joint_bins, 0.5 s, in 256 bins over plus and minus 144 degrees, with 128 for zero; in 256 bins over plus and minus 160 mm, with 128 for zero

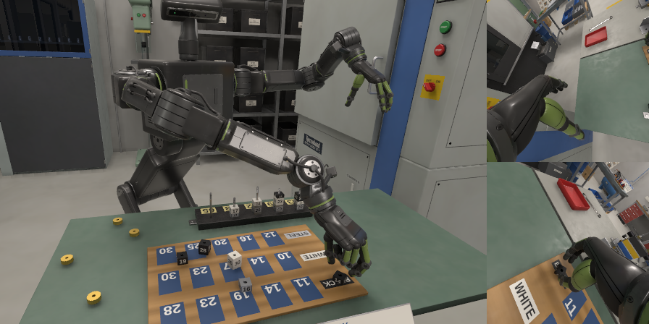R joints 88 13 -116 58 69 -41 59, 670 -74 51, 1 1 -100, 100 9 1, 34, tips 15 23 124, 23 71 125, 6 72 125, -10 40 66, -22 40 59. L joints 93 65 -63 104 76 -89 36, 501 330 336, 0 0 -100, -100 0 0, 96, tips 15 12 123, 21 -106 124, 4 -106 125, -13 -107 122, -28 -104 102. Torso joints 356. Base. Camera 880 -625 480, -65 68 -34, 72 69 3

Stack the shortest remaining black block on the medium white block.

125 127 128 125 127 130 127 61 128 133 128 128 124 128 128 123 128 128 128 128 128 128 128 128 128 128 128 128 128 128 255 128 128 128 128 128 128 128 128 128 128 128 128 128 128 128 128 128 128 128
